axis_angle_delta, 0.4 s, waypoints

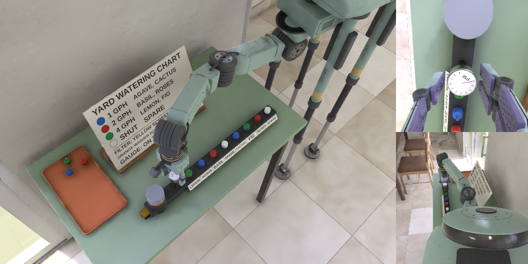R 865 230 125, 0 0 -100, 25 -97 0, 50. Base. Camera 1064 680 1160, -28 -45 -85, -85 53 0

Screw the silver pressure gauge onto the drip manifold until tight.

position: 0.0 0.0 0.0; rotation: 0.01 0.00 1.00 48.1
base: 0.0 0.0 0.0
